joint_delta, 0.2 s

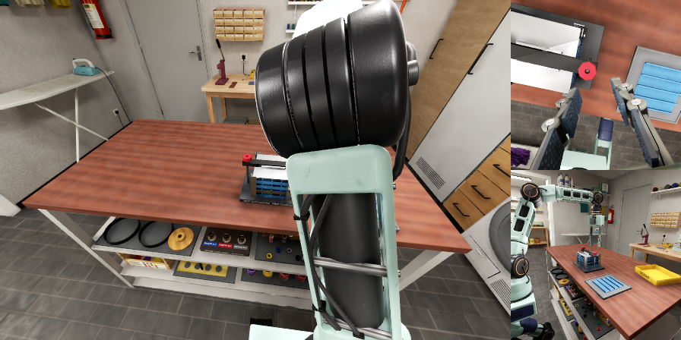R joints -50 25 -66 81 23 88 138, 503 27 211, 0 0 -100, 46 -89 0, 45. Torso joints 233. Base. Head 6 40. Camera 5 144 519, 76 8 -64, 11 -99 0

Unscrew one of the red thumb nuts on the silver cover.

R504527500477525507560499 B500500500 E499500
